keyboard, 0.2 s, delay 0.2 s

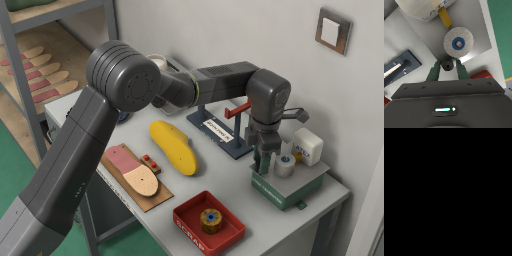R 165 865 857, 0 100 -1, 20 -1 -98, 39. Base. Camera 953, -1 66 75, 100 1 0

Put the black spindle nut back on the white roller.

> a1 f1 x19
